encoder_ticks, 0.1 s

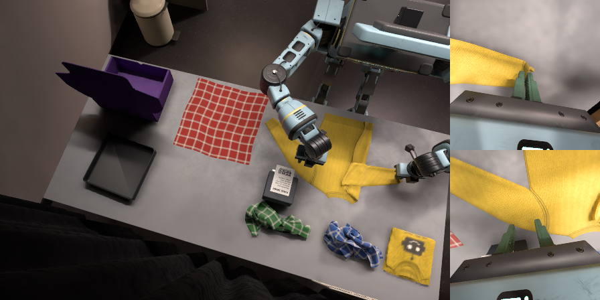R joints 130 28 -90 78 -85 93 -131, 609 -165 870, 0 0 -100, -2 100 0, 40. L joints 117 44 -81 99 86 -95 66, 544 229 815, -1 0 -100, -21 98 0, 5. Torso joints 291. Base. Camera 1022 -335 2142, -28 -12 -95, -29 96 -4
3529,2366,1020,2934,1077,3109,556,40,3383,2546,1126,3169,3027,969,2803,5,291,0,0,2048

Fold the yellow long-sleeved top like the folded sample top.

3529,2366,1020,2933,1077,3109,555,40,3382,2546,1126,3170,3027,970,2802,6,291,0,0,2048
